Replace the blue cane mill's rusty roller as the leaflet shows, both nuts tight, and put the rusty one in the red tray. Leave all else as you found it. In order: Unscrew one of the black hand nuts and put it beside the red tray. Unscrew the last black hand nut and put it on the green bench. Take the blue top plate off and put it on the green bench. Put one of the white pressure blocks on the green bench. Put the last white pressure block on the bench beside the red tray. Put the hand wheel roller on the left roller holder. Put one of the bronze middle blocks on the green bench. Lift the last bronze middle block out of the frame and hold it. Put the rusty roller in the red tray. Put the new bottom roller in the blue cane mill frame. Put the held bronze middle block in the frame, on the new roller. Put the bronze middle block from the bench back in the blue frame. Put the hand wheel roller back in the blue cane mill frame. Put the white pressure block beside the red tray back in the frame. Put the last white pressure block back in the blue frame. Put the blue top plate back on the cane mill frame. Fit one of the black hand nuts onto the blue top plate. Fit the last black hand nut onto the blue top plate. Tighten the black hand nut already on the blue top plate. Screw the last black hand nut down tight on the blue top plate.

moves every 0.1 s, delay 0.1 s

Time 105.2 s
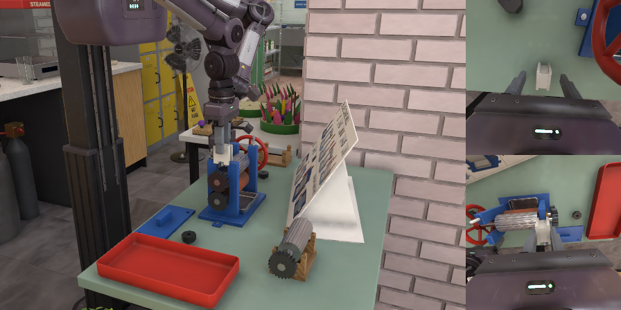C520 R494588500500600500461500408025e451481452 L493634567500600500461500408070e520514616

R498474490500512500500 L499487500
R497490480500523500500e487496489 L499472500
R497512472501532500500e486510488 L500460494500505500500
R497530467500538500500e486522488 L501452488500511500500
R496540465500539500500e489527491 L502450479500519500500
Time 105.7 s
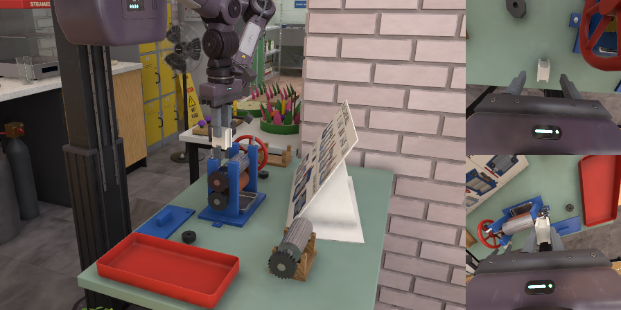C520 R493581493500600500434500425025e445480447 L493623566500600500458500409070e522508619

R496542466500538499500 L504451470500527500500
R496542468500537499500 L505452465501532500500
R496542470499536500500 L505455463501534500500
R496542470499535500500 L506466456501540500500e504474457
R497543471500534499500 L508481449501547499500
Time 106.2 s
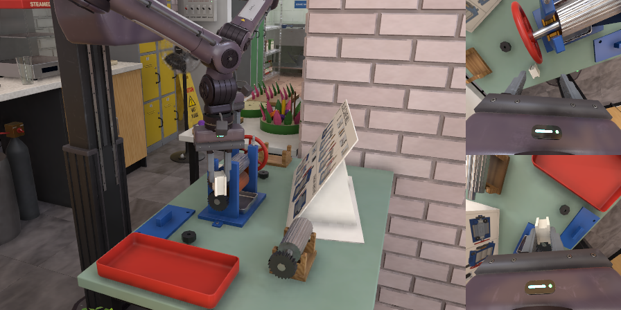C520 R492604475499600500401499488025e438495443 L496597550500600500419500441070e527493608

R497543474500530499500 L509492443500551499500
R497541479500525500500e502525509 L509498443500551500500
R498534488500516500500e506520511 L507512454500542500500
R500526495499507499500 L505525469500530500500
R500516500499502499500 L503533486499516500500
